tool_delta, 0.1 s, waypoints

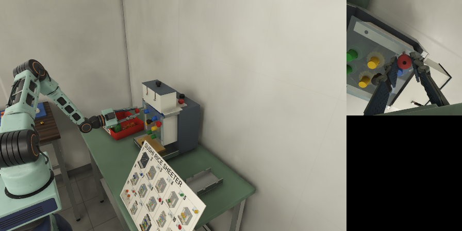R -222 601 1153, 84 0 54, -38 -71 60, 29. Base. Camera 841, 0 48 88, 100 0 0

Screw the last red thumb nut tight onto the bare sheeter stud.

R501500515500500501494 B500500500
